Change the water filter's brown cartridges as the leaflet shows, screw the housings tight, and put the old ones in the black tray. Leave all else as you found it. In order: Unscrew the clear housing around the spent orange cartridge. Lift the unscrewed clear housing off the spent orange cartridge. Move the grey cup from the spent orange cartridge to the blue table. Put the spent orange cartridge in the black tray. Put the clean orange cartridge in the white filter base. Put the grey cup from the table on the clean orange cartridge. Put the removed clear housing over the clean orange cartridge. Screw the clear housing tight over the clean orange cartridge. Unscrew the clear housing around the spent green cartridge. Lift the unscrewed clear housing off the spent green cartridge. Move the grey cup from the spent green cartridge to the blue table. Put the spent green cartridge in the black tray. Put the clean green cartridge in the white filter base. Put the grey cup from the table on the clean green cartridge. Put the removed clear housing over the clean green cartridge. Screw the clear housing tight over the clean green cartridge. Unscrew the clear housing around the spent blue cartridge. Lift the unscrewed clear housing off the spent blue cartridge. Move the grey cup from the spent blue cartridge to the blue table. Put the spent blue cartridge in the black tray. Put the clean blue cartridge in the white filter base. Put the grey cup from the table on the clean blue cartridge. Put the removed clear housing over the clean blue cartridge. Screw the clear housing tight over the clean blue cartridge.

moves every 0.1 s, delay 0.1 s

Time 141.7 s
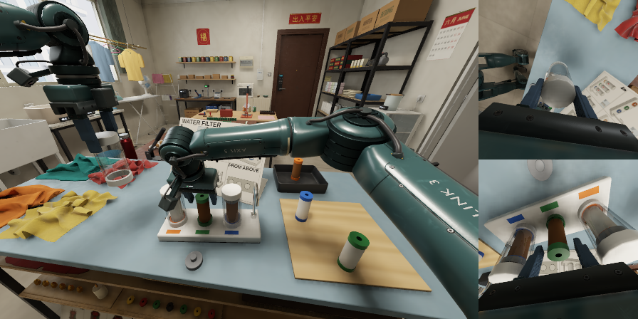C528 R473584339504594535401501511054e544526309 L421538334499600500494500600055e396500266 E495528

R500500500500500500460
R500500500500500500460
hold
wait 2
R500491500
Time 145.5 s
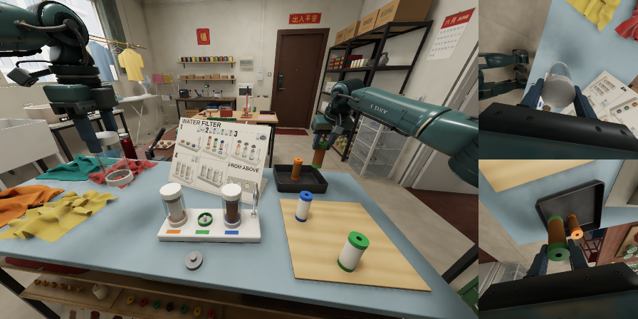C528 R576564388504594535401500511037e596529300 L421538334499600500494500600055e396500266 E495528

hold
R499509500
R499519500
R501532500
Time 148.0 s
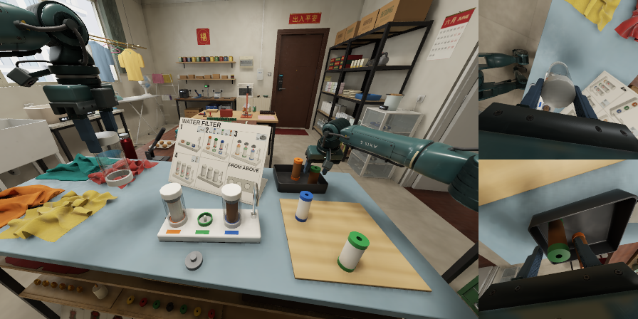C528 R576590388504594535401500511063e600540299 L421538334499600500494500600055e396500266 E495528

R498476488500506500500
R496479476500511500500
R493486462500515500500
R492491453500517500500
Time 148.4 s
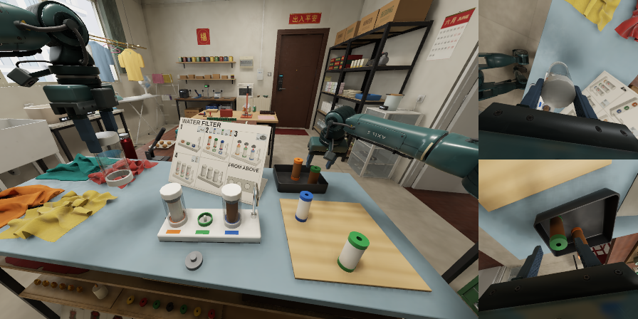C528 R575581383507594534402500520063e603536296 L421538334499600500494500600055e396500266 E495528

R491494451499518500500e518493481
R491496450499518501500e515493483
R491497450499518501500e513495484
R490497449499518500500
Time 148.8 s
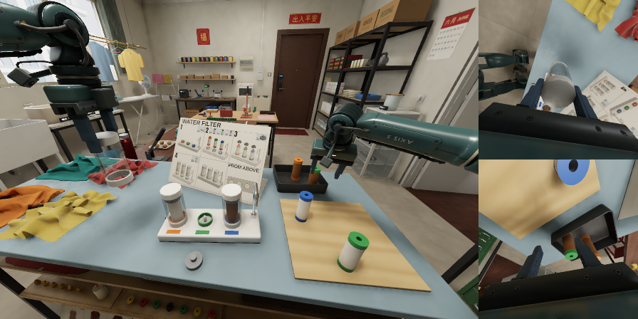C528 R572577362516593532411500545063e611533288 L421538334499600500494500600055e396500266 E495528

R490497449499517500500
R491496450499517500500
R491496448499518500500
R490497449499518501500
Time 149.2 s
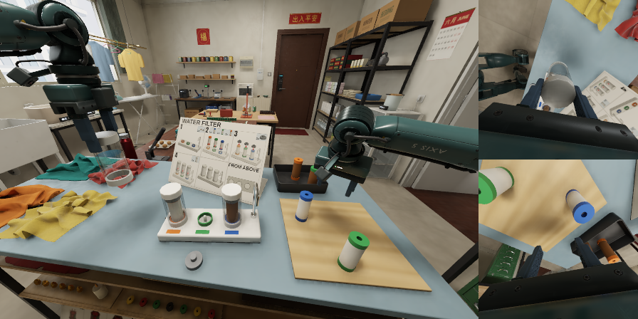C528 R567575339524593527426499567063e616532282 L421537334499600500494500600055e396500266 E495528

R490497449498518501500e502493495
R492498450498518500500
R494502453499516500500
R498507464499513500500
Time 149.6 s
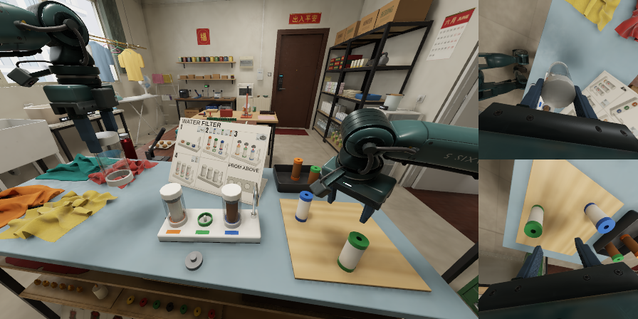C528 R564574317529594519446499584063e617530280 L421538334499600500494500600055e396500266 E495528

R503510479499510500500
R505510490499506500500
hold
R500501499
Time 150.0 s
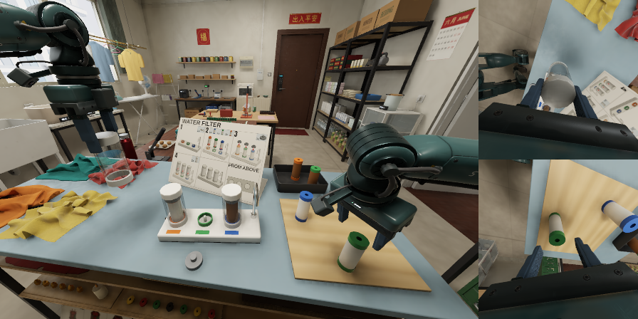C528 R564578307532594515459499591063e618531278 L421538334499600500494500600055e396500266 E495528

hold
hold
R502510501
R505520503
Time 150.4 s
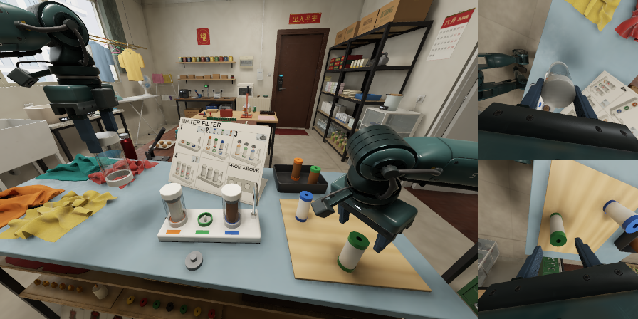C528 R564578307532594515459500591063e618531278 L421538334499600500494500600055e396500266 E495528

R507523503
R507522503
R506517502
R505511502
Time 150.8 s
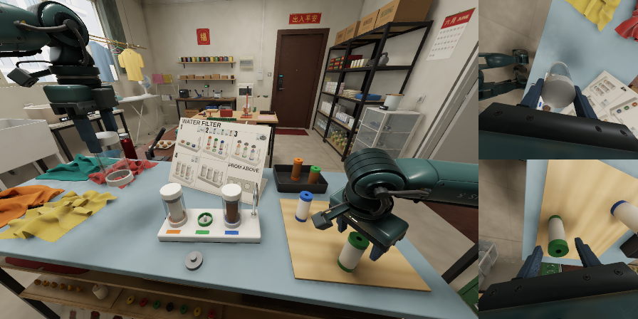C528 R567588308532594514459500591063e620536277 L421538334499600500494500600055e396500266 E495528

R502505501
R500502500
hold
R500500500500501500460
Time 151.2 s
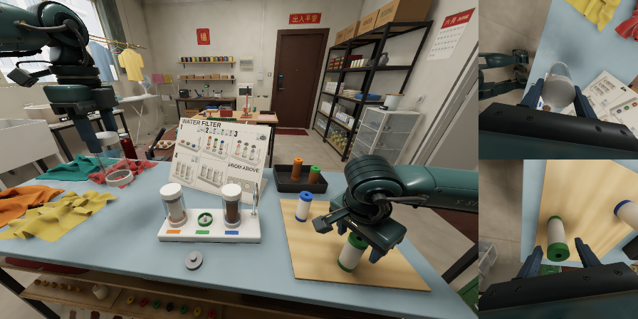C528 R568590308532594514459500591063e621537276 L421538334499600500494500600055e396500266 E495528

R500500500500501500460
R500500500500500500460
R500500500500500500460
R500500500500500500460
